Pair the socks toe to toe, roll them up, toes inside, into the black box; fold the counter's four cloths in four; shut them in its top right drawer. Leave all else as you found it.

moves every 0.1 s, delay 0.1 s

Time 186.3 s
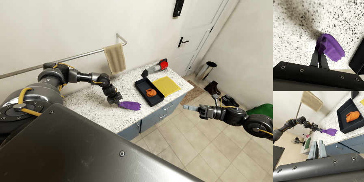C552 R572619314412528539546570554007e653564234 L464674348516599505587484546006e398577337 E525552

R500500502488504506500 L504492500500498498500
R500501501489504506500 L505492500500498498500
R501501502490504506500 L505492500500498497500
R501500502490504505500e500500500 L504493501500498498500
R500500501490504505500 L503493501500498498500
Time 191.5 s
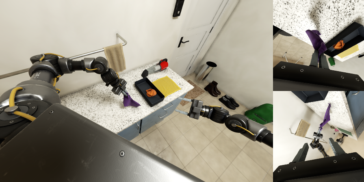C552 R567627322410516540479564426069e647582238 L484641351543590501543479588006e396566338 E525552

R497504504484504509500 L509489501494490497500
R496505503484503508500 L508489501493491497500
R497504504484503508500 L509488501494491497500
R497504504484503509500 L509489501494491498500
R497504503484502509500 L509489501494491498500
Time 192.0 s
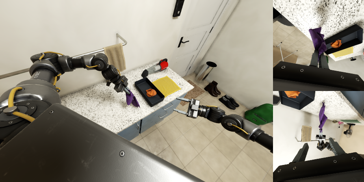C552 R566630324410514541466534413069e644587238 L489635351548588499526488596006e397565339 E525552

R497504503483502509500e496505504 L509489501494491497500
R497504503483502509500 L509488501494491497500
R497504503484501509500 L508489501494491497500
R497504504484501510500 L508489501494491498500
R497504503483501510500 L509490500493491499500e505494504
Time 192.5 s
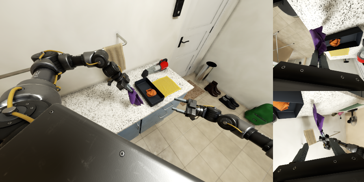C552 R564632326409511540460500408069e642591240 L494629352552585497509498600006e398564340 E525552

R497504503483502509500 L509490500492492499500
R497504503484502509500 L510491500492492499500
R497505503484501509500 L509491499492493500500
R497504504484501509500 L509491500492493500500
R497504504483501509500 L509490501491492500500
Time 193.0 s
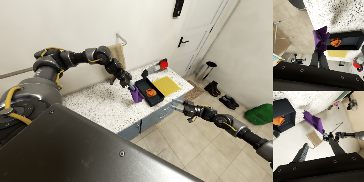C552 R562634328408507539461462416069e637597242 L499624352554584492493513599006e402562343 E525552

R497504504484501509500 L510491500492492500500
R497504504484502509500 L510491500492492500500
R497504503484502509500 L509491500492492500500
R497504503483501509500 L509490500492492499500
R497504504483501509500 L509490500492492499500
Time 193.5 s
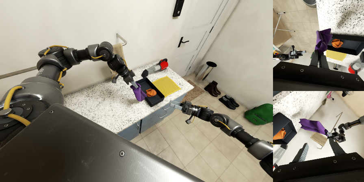C552 R561636330408504539468435431069e634601242 L503620352555582488481527594006e405561345 E525552

R497504504484501509500 L509491500492492500500
R497504504484502509500 L510491500491492500500
R497504504483502509500 L510491500492493500500
R498504503483501509500 L510490500492493500500
R498504503484501510500e494505503 L509490500492492499500
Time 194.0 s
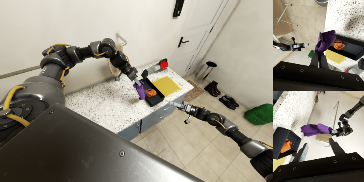C552 R559639332409501541480411459069e630606243 L509614352558580484467542585006e410560347 E525552

R497504503484501509500 L509491500492492499500
R497503503483500509500 L509491500492492500500
R497503503483499509500 L510490500492492500500
R498503503484499509500 L510490500492492500500
R498503503483500509500 L510491501491492499500
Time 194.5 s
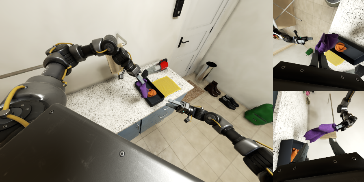C552 R558641334409499541495401486069e627608245 L514610353561577481456552573006e413560348 E525552

R498503503483500508500 L509491500491492499500
R497503502484499508500 L509491499492493500500
R497503502484499509500 L509491499492493501500
R498504503483499509500 L510492499492493502500
R498503503483499509500 L510492499492492502500
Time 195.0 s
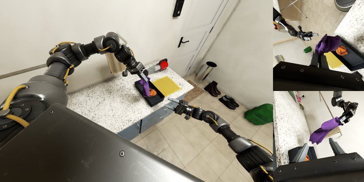C552 R557642335409497540511402517069e623610246 L519605353563574478447562558006e416560349 E525552

R498503503483499509500 L510492498492492502500
R498503503483499509500 L509492498491493502500
R497503502483499509500 L509492498491493502500
R497503502484499508500 L509492498492493502500
R497503503484499508500 L509492498492493502500
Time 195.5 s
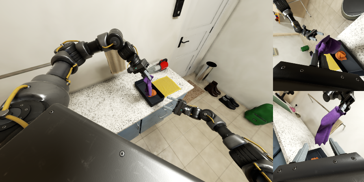C552 R556644337409495540525415547069e619612249 L524601352564573475438568540006e421559351 E525552

R498502503483499509500 L509492498491493502500
R498503503483500509500 L509492499491493502500
R498504503483500509500 L509492499492493502500e507495502
R498504503483499509500e486504510 L510492498492493502500
R498503503484499509500e483503513 L510492498492493502500
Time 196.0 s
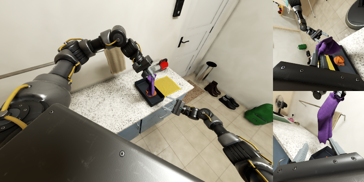C552 R554646339409492541538442572069e613615253 L529596351564571472431570518006e426557352 E525552

R497502503484499508500e484501514 L509492498492492502500
R497503503484499508500 L508493498492493502500
R498501502490499505500 L505496499495496501500
hold
hold
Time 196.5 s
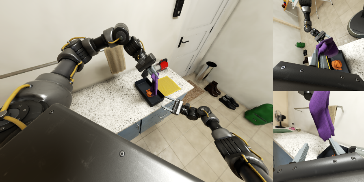C552 R553647340410491542542463583069e608615257 L533594350565570470428569505006e429557353 E525552

R500500499 L500499499
hold
hold
hold
hold
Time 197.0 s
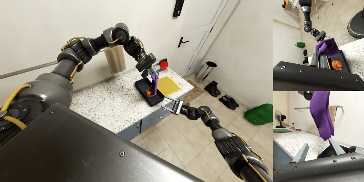C552 R553647340409491542542462583069e608615257 L533593350565570470428570505006e429557353 E525552

hold
hold
hold
hold
hold
